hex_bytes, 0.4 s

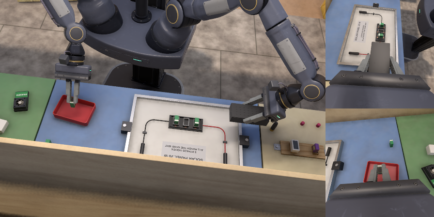R -250 944 633, -6 72 -69, -100 -1 8, 12. L 340 903 579, -65 75 7, 10 0 99, 54. Camera 1816, 5 84 54, 100 -6 0

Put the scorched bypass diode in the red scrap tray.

70C7F08FA800800800FF0800800800800800800989
